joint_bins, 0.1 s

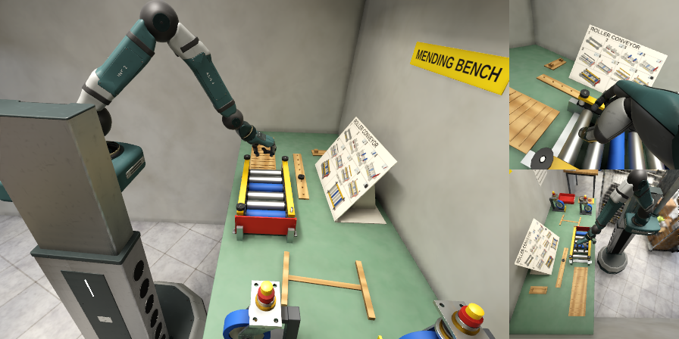R joints 62 37 115 -16 34, 360 -497 153, 39 -1 -92, 3 -100 2, 26, tips 15 18 125, 15 75 125, 6 44 75. Torso joints 750. Base. Camera -595 -533 654, 85 7 -52, 9 -100 2

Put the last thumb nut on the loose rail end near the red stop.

128 128 128 128 128 70 128 128 128 128 128 128 128 128 128 128 128 128 128
